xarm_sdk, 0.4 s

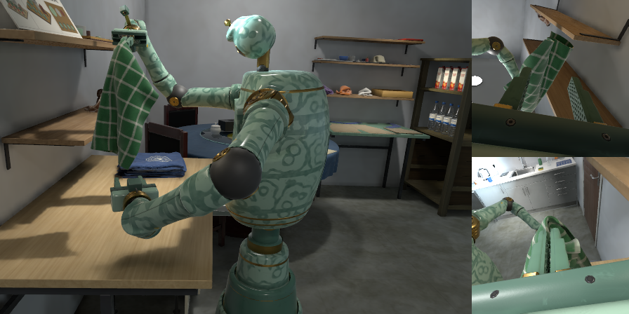R 486 -59 1429, -7 96 -26, 100 8 1, 4. L 416 208 1064, 39 -92 11, 92 39 0, 51. Base. Camera 164 1144 1397, -4 -96 -26, -100 3 5
right.set_servo_cartesian([486.5, -59.1, 1429.4, 178.6, -74.7, 95.8])
right.set_gripper_position(28)
left.set_servo_cartesian([415.5, 208.1, 1063.6, 1.3, 84.0, -65.8])
left.set_gripper_position(395)
base.move(0.0, 0.0, 0.0)

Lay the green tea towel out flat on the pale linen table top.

right.set_servo_cartesian([498.2, -57.1, 1408.2, 178.9, -74.7, 93.1])
right.set_gripper_position(0)
left.set_servo_cartesian([423.6, 189.7, 1034.7, 0.9, 82.0, -58.1])
base.move(0.0, 0.2, 0.0)
